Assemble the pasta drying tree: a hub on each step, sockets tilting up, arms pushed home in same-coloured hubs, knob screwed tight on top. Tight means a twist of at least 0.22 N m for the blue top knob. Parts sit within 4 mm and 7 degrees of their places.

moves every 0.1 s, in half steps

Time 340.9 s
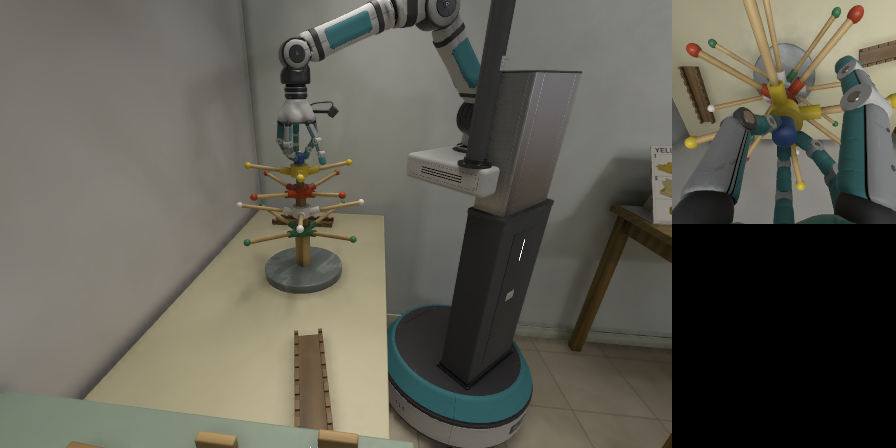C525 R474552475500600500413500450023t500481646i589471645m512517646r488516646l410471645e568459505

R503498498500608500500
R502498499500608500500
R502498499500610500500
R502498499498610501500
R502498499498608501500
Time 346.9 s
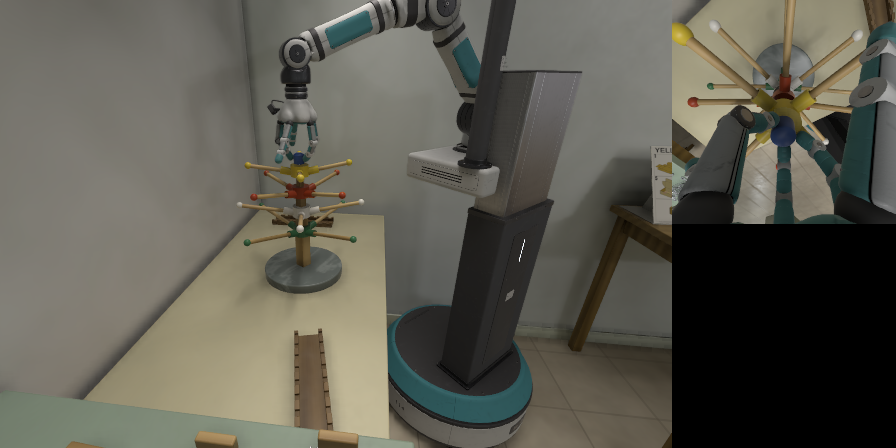C525 R474552475500600500600500502029t500477647i612463630m513518647r487519647l389464631e568459505

Rt500501500m497496500r503496500l498499498
Rm497496500r502498500
Rt500502499m500499499r501499499
Rt500515493i499501501m494491494r507490494l501500500
Rt500527483i496501503m487483486r513481486l503501503
Rt500534475i493502506m482476480r518475480l506502505
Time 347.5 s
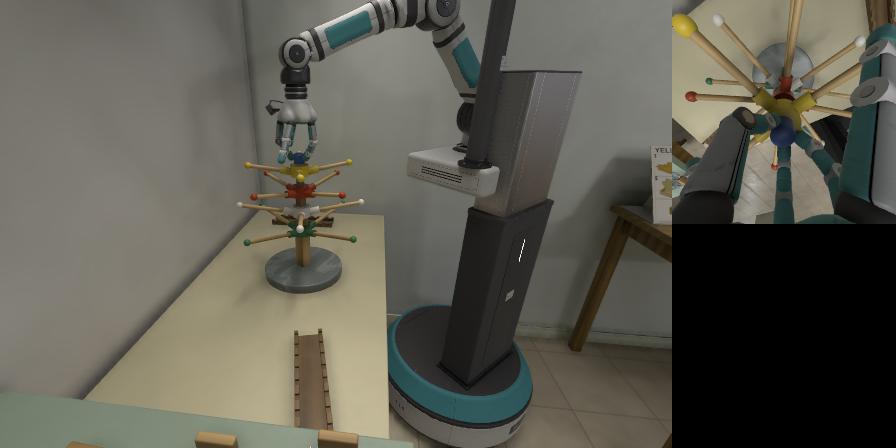C525 R474552475500600500600500504024t500479647i611464631m512516646r488517646l390465632e568459505

Ri494502505m483477481l506502505
R503496501500504500500t500532477i494502505l507502505
R504496500500526500500i494502505l506502505
R504498500500554500500t500529480i494502504m484479484r516476482l506502504
R503498501500580500500t500524485i494502504m487483488r513480487l506502504
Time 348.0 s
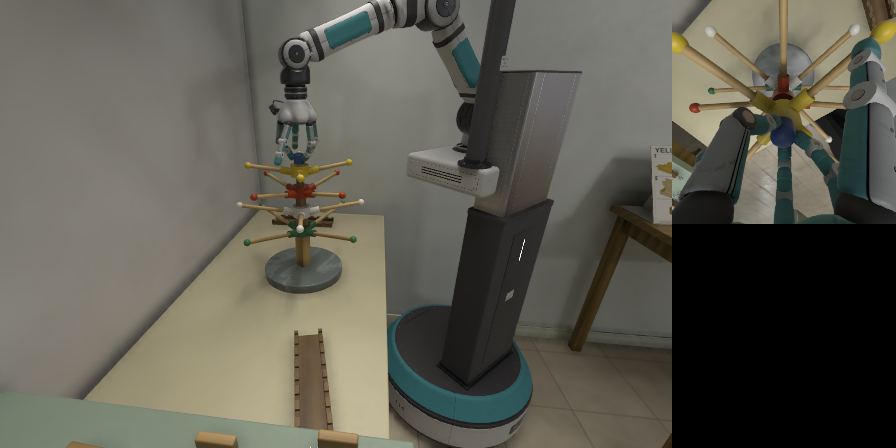C525 R474552475500600500599500485023t500480646i602467638m511515646r489517646l399467639e568459505

R503496501500598500500t500527482m485481485r514478484l504501503
R502498499501608502500t500530479i494502503m484478483r516475482l504501502
R502498499501610502500t500531477i494502503m483477481r517474480
R503498501500608500500i494502503l500500499
R501498502500608500500i494502503l502501501
